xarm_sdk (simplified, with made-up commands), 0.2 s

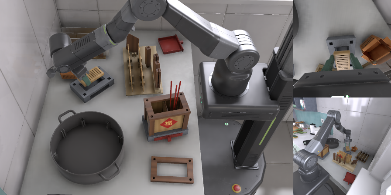R 656 4 881, -19 -18 -96, 70 -72 0, 51. Camera 393 872 1893, 0 -61 -79, -100 -2 1
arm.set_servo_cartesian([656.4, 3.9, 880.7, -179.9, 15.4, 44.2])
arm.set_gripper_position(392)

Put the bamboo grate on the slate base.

arm.set_servo_cartesian([656.3, 4.2, 863.9, -180.0, 15.4, 44.2])
arm.set_gripper_position(315)
